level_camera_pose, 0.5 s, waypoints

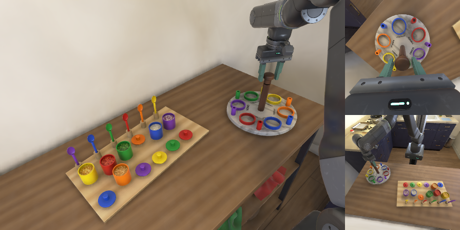R 334 452 737, 0 100 0, -99 0 -10, 50. Base. Camera 631, -4 64 77, 100 7 0
R584613434500600500401500490050 B500500500

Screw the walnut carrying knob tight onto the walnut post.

R584613434500600500457500410050
